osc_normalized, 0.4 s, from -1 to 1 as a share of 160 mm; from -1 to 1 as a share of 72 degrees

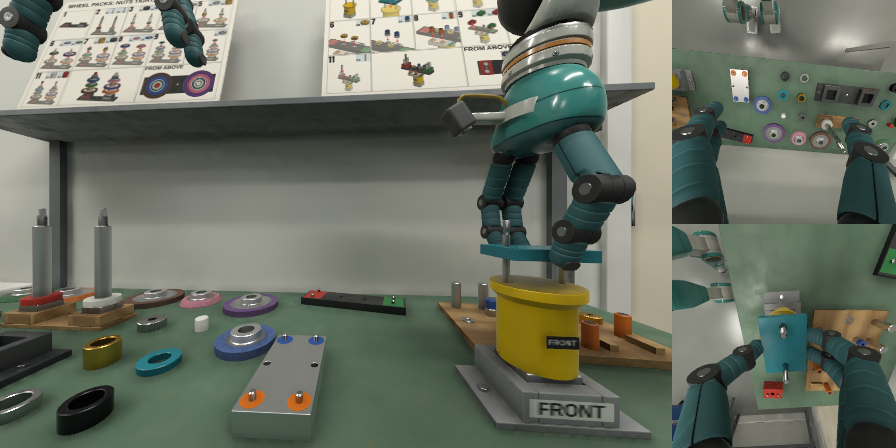R 400 -174 141, 2 3 -100, 100 -5 2, 43, tips 0 -30 145, 12 30 147, -12 30 147. L 379 211 320, 1 0 -100, 0 100 0, 126, tips 0 75 145, 12 -74 147, -12 -74 147. Base. Head 2 0. Camera 189 2 161, 100 3 0, 3 -100 0

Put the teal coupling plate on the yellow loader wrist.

[0.000, 0.000, -0.061, 0.000, 0.000, 0.000, 0.55, 0.000, 0.000, 0.000, 0.000, 0.000, 0.000, 0.000, 0.000, 0.000, 0.000, 0.000, 0.000, 0.000, 0.000, 0.000, -1.00, 0.000, 0.000, 0.000, 0.000, 0.000, 0.000, 0.000, 0.000, 0.000, 0.000, 0.000, 0.000, 0.000, 0.000]
